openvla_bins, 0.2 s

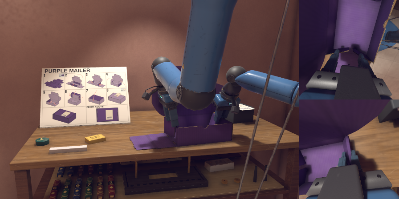R 298 83 1110, -12 77 63, 97 -5 24, 17. L 89 84 1043, 20 93 30, 25 25 -94, 61. Base. Camera 380, 0 -98 -21

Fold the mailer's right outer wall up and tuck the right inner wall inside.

127 119 128 130 128 128 27 126 122 129 129 128 127 168 128 128 128
